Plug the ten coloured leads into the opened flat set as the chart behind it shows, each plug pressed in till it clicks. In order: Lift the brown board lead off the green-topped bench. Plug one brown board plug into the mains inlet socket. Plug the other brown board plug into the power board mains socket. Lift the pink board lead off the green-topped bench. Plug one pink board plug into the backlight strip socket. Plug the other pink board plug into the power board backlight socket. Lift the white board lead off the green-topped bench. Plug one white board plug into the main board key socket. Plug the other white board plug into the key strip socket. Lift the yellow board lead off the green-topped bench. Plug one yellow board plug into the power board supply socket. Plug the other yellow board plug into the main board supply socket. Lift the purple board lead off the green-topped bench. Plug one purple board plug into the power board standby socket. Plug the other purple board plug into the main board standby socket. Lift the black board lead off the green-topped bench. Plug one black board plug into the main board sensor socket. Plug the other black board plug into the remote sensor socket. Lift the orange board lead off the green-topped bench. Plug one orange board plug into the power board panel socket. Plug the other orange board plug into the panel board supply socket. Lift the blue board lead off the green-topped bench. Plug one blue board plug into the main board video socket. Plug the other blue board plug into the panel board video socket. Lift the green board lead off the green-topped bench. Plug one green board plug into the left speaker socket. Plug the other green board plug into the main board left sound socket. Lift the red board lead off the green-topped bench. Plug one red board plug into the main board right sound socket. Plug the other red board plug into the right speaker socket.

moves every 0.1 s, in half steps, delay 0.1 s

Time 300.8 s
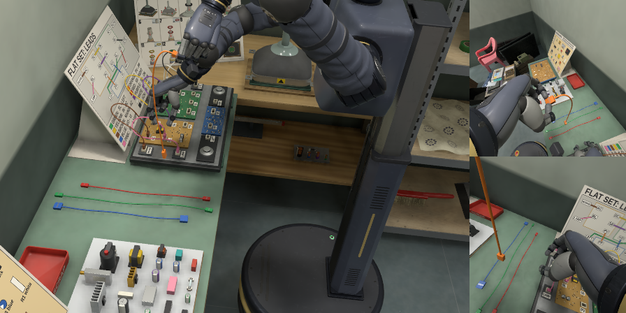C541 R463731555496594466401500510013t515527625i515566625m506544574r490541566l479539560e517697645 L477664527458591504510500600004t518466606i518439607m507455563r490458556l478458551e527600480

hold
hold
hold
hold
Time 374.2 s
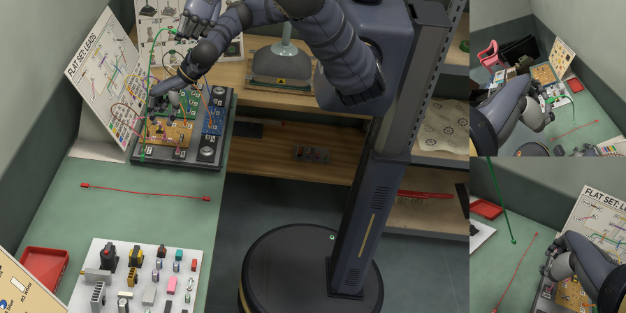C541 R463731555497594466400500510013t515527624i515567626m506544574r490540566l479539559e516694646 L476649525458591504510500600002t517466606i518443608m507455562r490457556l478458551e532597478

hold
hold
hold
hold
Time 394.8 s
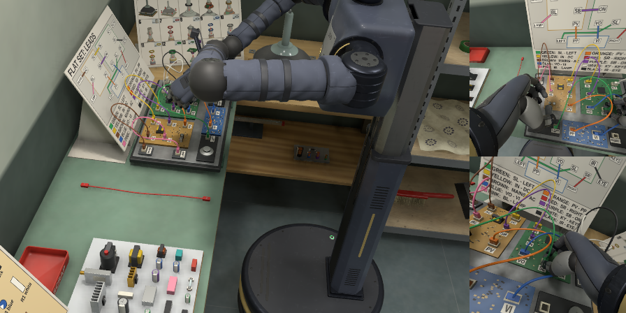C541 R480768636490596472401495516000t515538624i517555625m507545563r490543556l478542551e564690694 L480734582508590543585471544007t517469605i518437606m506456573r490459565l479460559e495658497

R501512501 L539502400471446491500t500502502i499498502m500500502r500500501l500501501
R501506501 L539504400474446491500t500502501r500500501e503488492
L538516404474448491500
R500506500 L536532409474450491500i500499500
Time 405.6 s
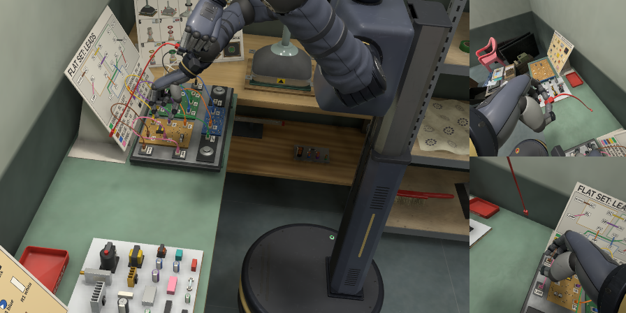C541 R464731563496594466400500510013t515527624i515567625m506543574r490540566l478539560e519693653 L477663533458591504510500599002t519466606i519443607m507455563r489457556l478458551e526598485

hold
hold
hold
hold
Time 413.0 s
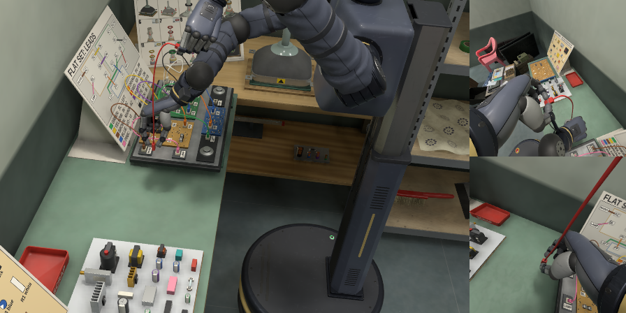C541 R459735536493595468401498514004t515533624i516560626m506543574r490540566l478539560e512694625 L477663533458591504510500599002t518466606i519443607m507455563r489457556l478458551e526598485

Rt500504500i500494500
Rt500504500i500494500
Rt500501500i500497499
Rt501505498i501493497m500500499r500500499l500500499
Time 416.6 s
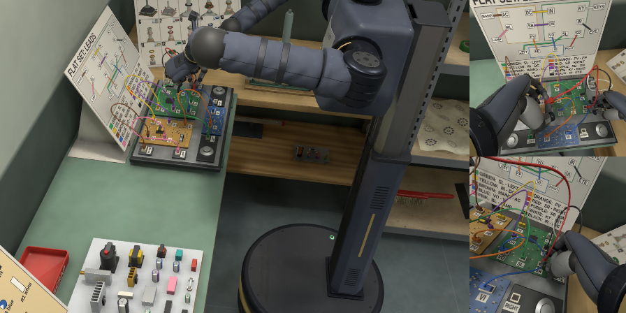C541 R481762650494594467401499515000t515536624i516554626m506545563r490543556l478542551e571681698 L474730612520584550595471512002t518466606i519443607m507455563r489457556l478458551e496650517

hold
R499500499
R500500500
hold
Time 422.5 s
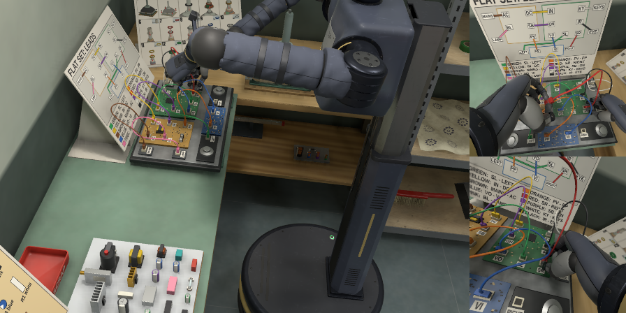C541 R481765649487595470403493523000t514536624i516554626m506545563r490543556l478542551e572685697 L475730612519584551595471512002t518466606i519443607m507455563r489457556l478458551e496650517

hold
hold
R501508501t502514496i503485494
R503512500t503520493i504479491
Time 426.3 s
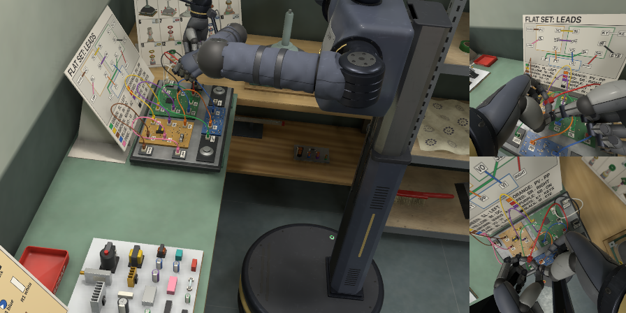C541 R479725623511561421472578556012t515528625i515565625m507543573r490540566l479539560e547678691 L476731616476587544585497552002t518466606i519443607m507455563r489457556l478458551e499666533

R484506482
R492502494
hold
R500500500
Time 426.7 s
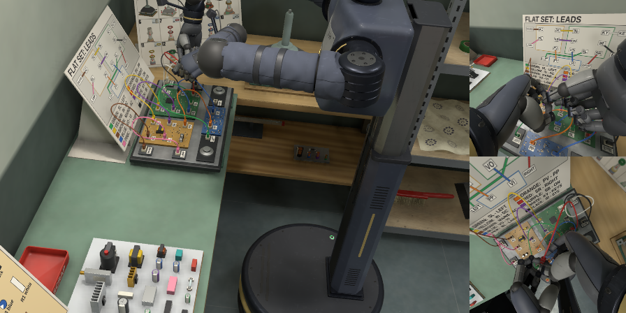C541 R475726620511561421472578556012t515528625i515565625m507543573r490540566l479539560e545679689 L476731616476587544585497552002t518466606i519443607m507455563r489457556l478458551e499666533

L500500500
hold
R499502499492500497500t500506500i500496501
R496508498481500490500
R497508500479498492500t501506500i501494500
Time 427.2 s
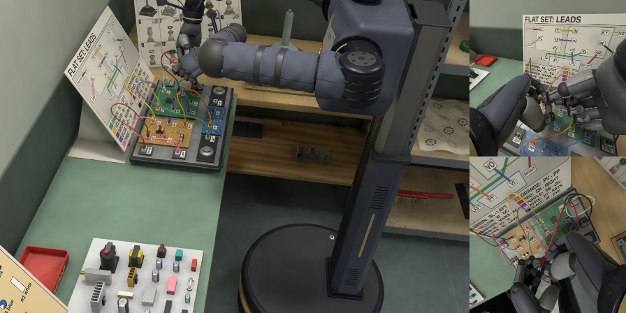C541 R475726620512557419474581553008t515531625i515564626m507543574r490540566l479539560e545680688 L476731616476587544585497552002t518466606i519443607m507455563r489457556l478458551e499666533

R497504500489498497500t500505500i501492500
Rt500505500i501493500
Rt500501499i501493499
R501500499t501503499
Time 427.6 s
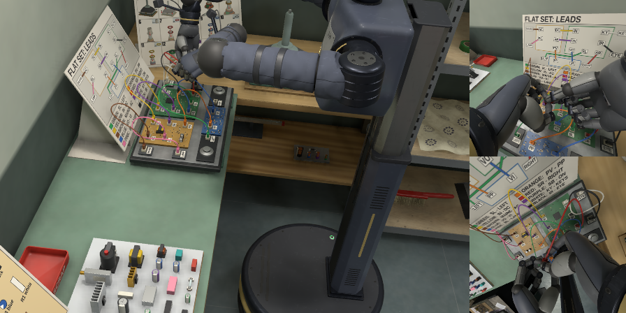C541 R475727620515550415476585546000t515535625i516556626m507543574r490540566l479539560e545681688 L476731617476587544585497552002t518466606i519443607m507455563r489457556l478458551e499666533

Rt501508497i501492497m500500499r500500499l500500498
Rt501513496i502489496m500500497r500500497l501500497
Rt501513496i502489496 Lt500497499i500503499
Rm500500497r500500497l501501497 Lt500500499i500501500
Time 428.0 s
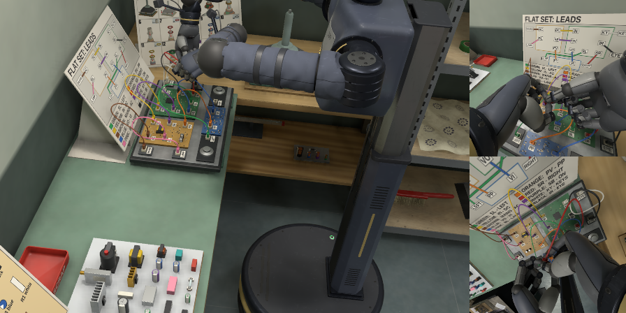C541 R475727620515550415476585546000t515536624i516554626m507544572r490540564l479539557e545681688 L476731617476587544585497552002t518466606i519443607m507455563r489457556l478458551e499666533

Rm500500497r500500497 Lt500502500i500498500
Rm500500497l500500498 Lt500503501i500497500
Rm500500497r500500497l500500498 Lt500504500i500496499
Lt500507501i499492500m500501503r500501502l500501501
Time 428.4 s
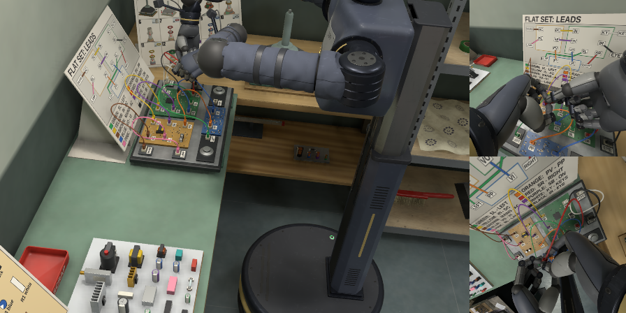C541 R475727619515550415476585546000t515536624i516554626m507544568r490540561l479539555e545681688 L476731617476587544585497552006t518469607i519441607m507455563r489457556l478458551e499666533

Rm500500497r500501497l500501498 Lt499505500m500501507r500502506l501502505
Lt499502500i499495501m500502507r501502506l500501503
Lt499500499m500500506r501502504l501502503
Rt502512496m500501498r500501498l500501499 Lm500500505r500501503l501502503
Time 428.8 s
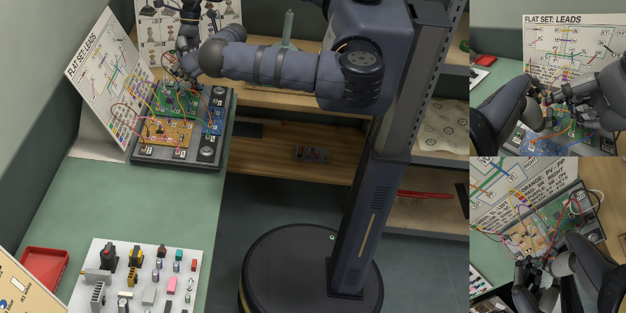C541 R475727619515550415476585546000t515536624i516554626m507544565r490541558l478540552e545681688 L476731617476587544585497552014t517474607i517433608m507457570r490460561l478460555e499666533

R500498503
R497496505 Lr500500502
R499492514503498503500 L505498493r500500502l500500502e498510489
R507492523505492509500 L509494484e496522477
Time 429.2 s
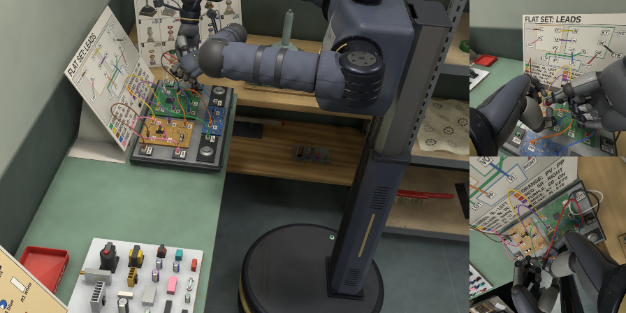C541 R475727620515551415475585546000t515537624i516554626m507545563r490542556l478541551e546680689 L476731616476587544585497552014t517474606i517433608m507457574r490461564l479462558e499667532

R527498530512482519500 L517494477500506497500r500499501e493528466
R554508530521470529500 L523500474502512493500r500499501l500499501e493532453
R573516531525464537500 L527504476503518489500e493526447
R581518530528462540500 L531508478504522486500e493514444
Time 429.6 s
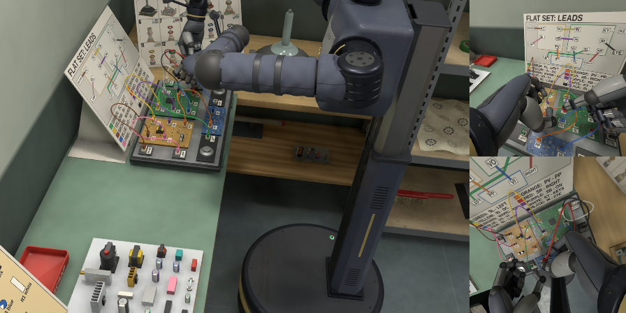C541 R483728627519563425454573550000t515537624i516554626m507545563r490542556l478541551e557677695 L480730612482587546588493547014t517474606i517433608m507457574r490460566l479461559e497673523

R581520530528460540500 L531510478504526483500
R578522530528460540500 L531508478504526483500
R571524528526460541500 L531508478505526485500
R562528525526460541500 L531510478505526485500
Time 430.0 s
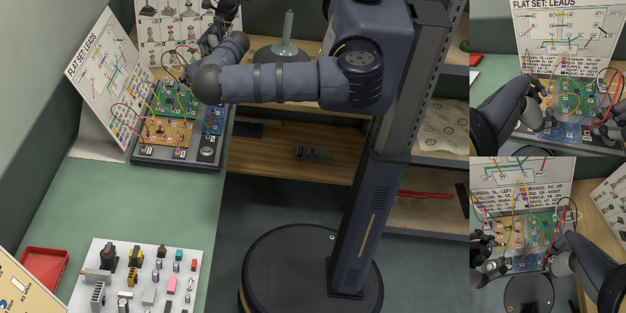C541 R500733635516582445421544543000t515537624i516554626m507545563r490542556l478541551e577670702 L487732607501587550594482529014t517474606i517433608m507457574r490460566l478461560e496673511

R541538519528462540500 L527508479504522486500
R513552515526462538500 L521506484502516487500
R487570509524466535500 L513504491502512493500
R470586505520472528500 L506504495502508496500
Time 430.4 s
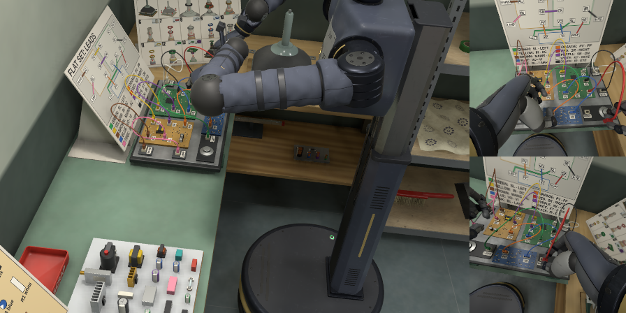C541 R506743639502594466403511522000t515537624i516554626m507545563r490542556l478541551e583668702 L493734603517585551595472515014t517474606i517433608m507457574r490460566l478461560e496674504

R470586503512480519500
R484572501505492509500 L499502499499500499500
R496548501
R501526501 L503498500
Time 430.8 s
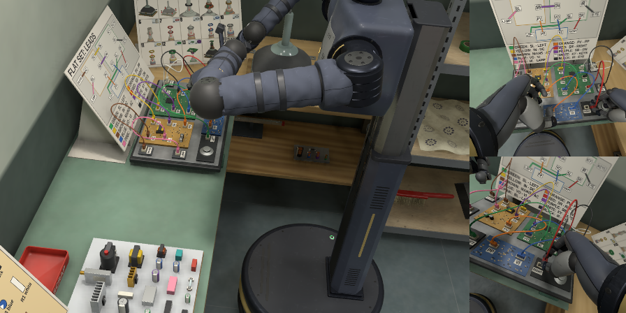C541 R501760640495596473401498511000t515537624i516554626m507545563r490542556l478541551e579677701 L494734603519584550595471513014t517474606i517433608m507457574r490460566l478461560e496674503

R499510501
Rt503512496r500501499l500501499 L500500500
hold
hold
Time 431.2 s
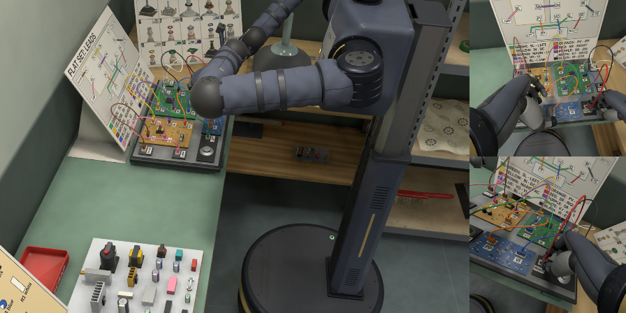C541 R501762640495596473401498511000t515537624i516555626m507545563r490542556l478542551e578678700 L494734603519584550595471513014t517474606i517433608m507457574r490460566l478461560e496674503

hold
R500500500497504503500
R500502500494508505500
R501504501490512507500
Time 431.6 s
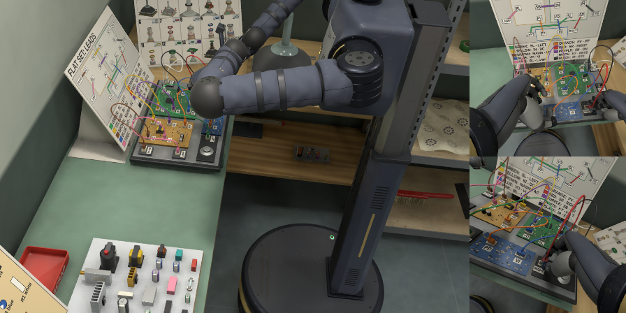C541 R501762640493596472401497513000t515537624i516555626m507545563r490543555l478542550e579679700 L494734603519584550595471513014t517474606i517433608m507457574r490460566l478461560e496674503

R501504501487514506500
R500502500487512506500
R500504500491510505500
R501506501496506504500
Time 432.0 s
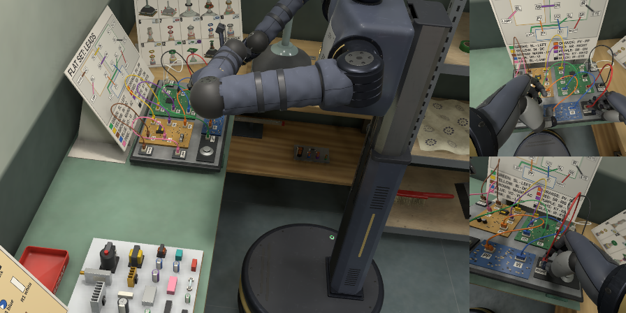C541 R500763640486592464403494523000t515537624i516555626m507545563r490543555l478542550e581680700 L494734603519584550595471513014t517474606i517433608m507457574r490460566l478461560e496674503

R500508500
R500508500
R499508499
R499508499
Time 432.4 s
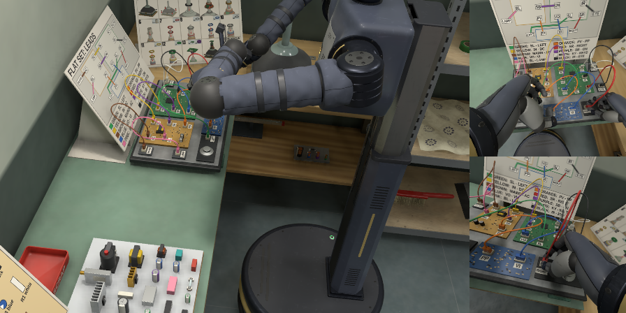C541 R500765640484592464403493524000t515537624i516555626m507545563r490543555l478542550e581681700 L494734603519584550595471513014t517474606i517433608m507457574r490460566l478461560e496674503

R500508500
R501508501
Re493498501
hold
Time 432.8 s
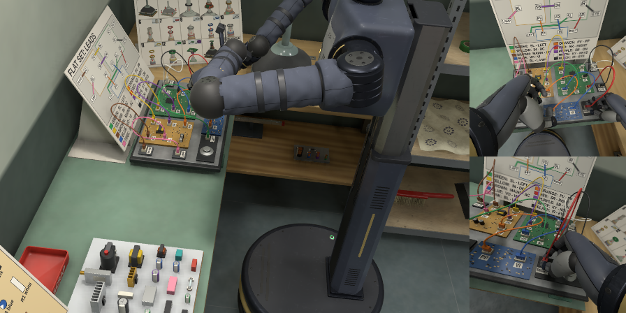C541 R500766640484592463403493524000t516537624i517555626m507545563r490543555l478542550e581681700 L494734603519584550595471513014t517474606i517433608m507457574r490460566l478461560e496674503

hold
hold
hold
R503500500
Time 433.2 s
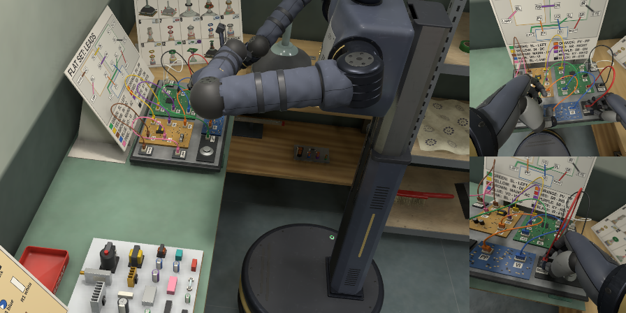C541 R500766640484592463403493524000t516537624i517555626m507545563r490543555l478542550e580681700 L494734603519584550595471513014t517474606i517433608m507457574r490460566l478461560e496674503

R503494500
R501494499
hold
R501500499
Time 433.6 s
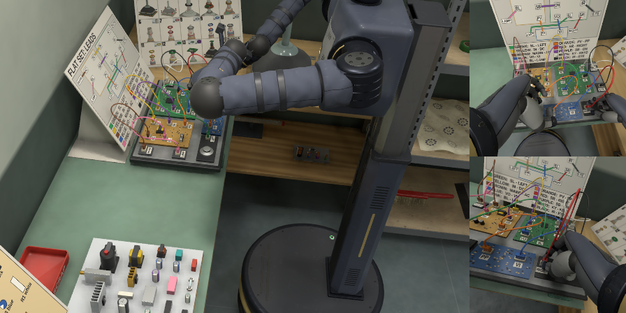C541 R501765640484592463403493524000t516537624i516555626m507545563r490543555l478542550e581681700 L494734603519584550595471513014t517474606i517433608m507457574r490460566l478461560e496674503

R501504499
R500506500
R500506500
R500506500
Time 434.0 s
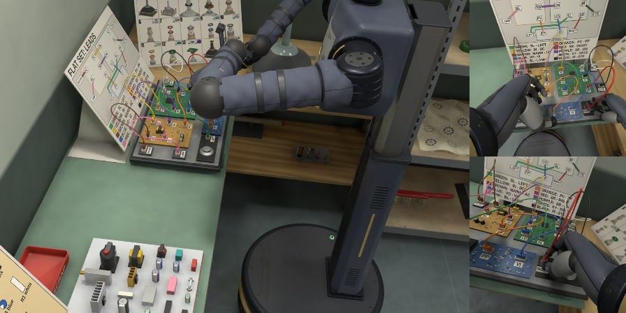C541 R501766640484592464403493524000t516537624i516555626m507545563r490543555l478542550e580681700 L494734603519584550595471513014t517474606i517433608m507457574r490460566l478461560e496674503

R500508500
hold
Rt502511497i502488495
hold
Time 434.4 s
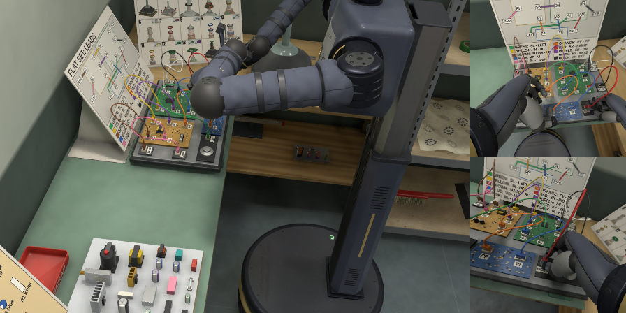C541 R501766640484592463403493524000t516537624i517554626m507545563r490543555l478542550e581681700 L494734603519584550595471513014t517474606i517433608m507457574r490460566l478461560e496674503

R501506499
Rt502513496i502486495r499500501
R501510499t502519493i503480491l501499501
R501514499t502520492i503478490
R501518499i503478490
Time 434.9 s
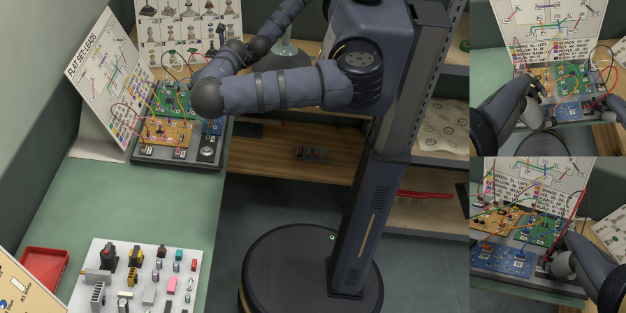C541 R501766640484592464403492524000t516538624i518555626m507545563r490543556l478542551e581681700 L494734603519584550595471513014t517474606i517433608m507457574r490460566l478461560e496674503

R501522499r500501499
R501524499
hold
R503518497
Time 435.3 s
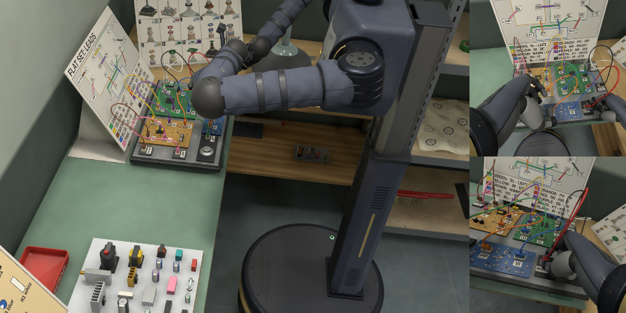C541 R501767641483592464403492524000t516539624i517554626m507545563r490543556l478541551e580682700 L494734603519584550595471513014t517474606i517433608m507457574r490460566l478461560e496674503

R500502494
R500500494
hold
hold
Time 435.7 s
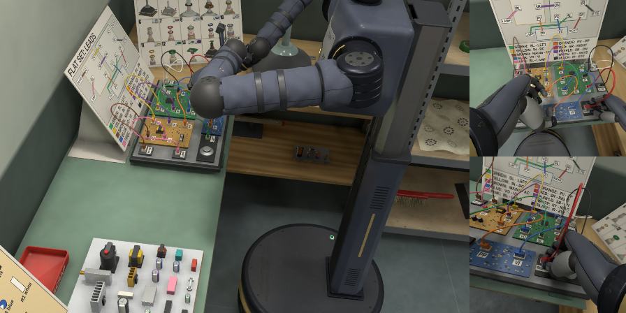C541 R501768640484592464403493524000t514538624i517554626m507545563r490543556l478541551e580682700 L494734603519584550595471513014t517474606i517433608m507457574r490460566l478461560e496674503

hold
R499502499t503520492
R496500501t503515495i502484493m500500502r500499502l500500501
R496500501t502506499i500495498m500499507r500499503l501497503
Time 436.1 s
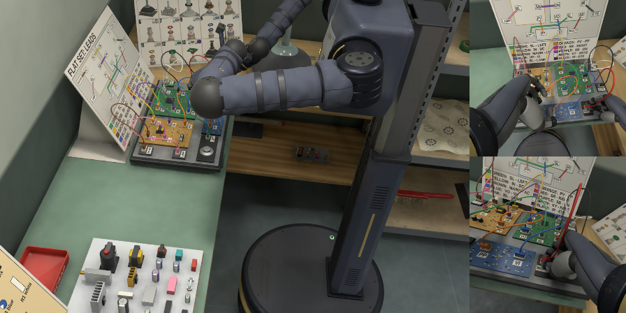C541 R501768640484592463403493524000t514538624i517554626m507545563r490543556l478541551e580682700 L494734603519584550595471513014t517474606i517433608m507457574r490460566l478461560e496674503

R497498503t501500501i499502500m499500508r500498508l501497506
R497498503t501500500i499503500r500498507l501499506
R497498505i499503500m500500505l500501504
Rt501501499r500500502l500500503
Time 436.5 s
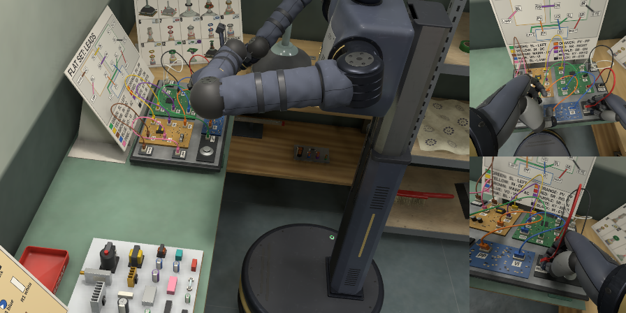C541 R500767641484592463403493524001t514535625i516557626m506544571r490541564l479539558e580682700 L494734603519584550595471513014t517474606i517433608m507457574r490460566l478461560e496674503

Rt501502499i500501500r500500502
Ri500499500
Ri500499500
Rt500502500
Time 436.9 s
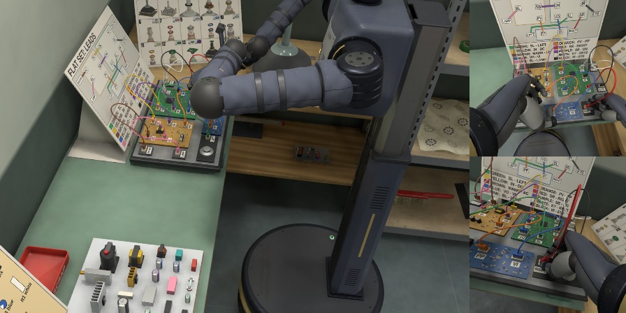C541 R500767641484592464403493524001t515535624i516558626m506544574r490540566l479539560e580682700 L494734603519584550595471513014t517474606i517433608m507457574r490460566l478461560e496674503

Rt500503500
R499500499
hold
R499500499t500503499
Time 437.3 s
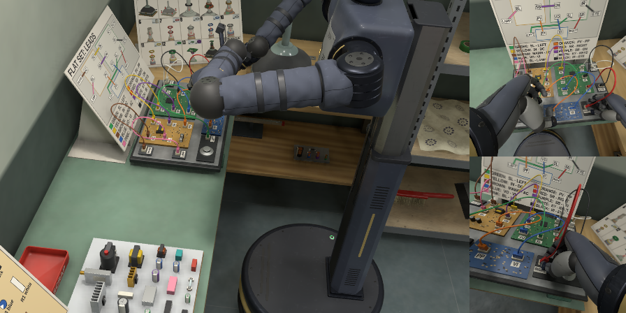C541 R500767641484592464403493524000t515535625i516558626m506544574r490540566l479539560e580682700 L494734603519584550595471513014t517474606i517433608m507457574r490460566l478461560e496674503

hold
Rt500504499
hold
hold
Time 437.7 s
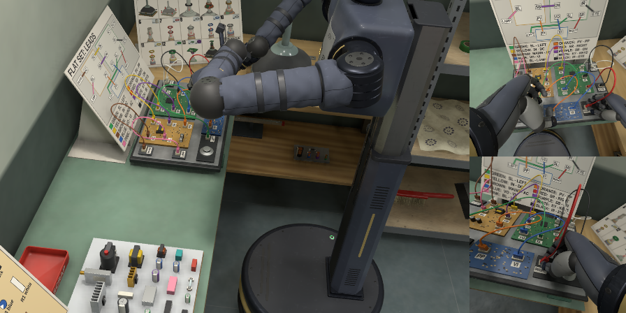C541 R500767641484592464403493524000t515536625i516558626m506544574r490540566l479539560e580682700 L494734603519584550595471513014t517474606i517433608m507457574r490460566l478461560e496674503

R499498501
R497496503i500499499
R497496505
R498496504
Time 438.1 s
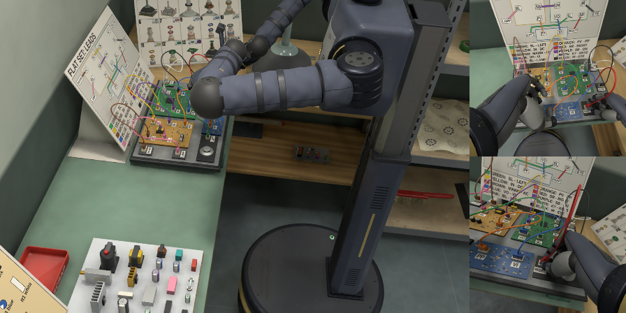C541 R500766642484592463403493524000t515536625i516558625m506544574r490540566l479539560e580681700 L494734603519584550595471513014t517474606i517433608m507457574r490460566l478461560e496674503

hold
hold
hold
hold
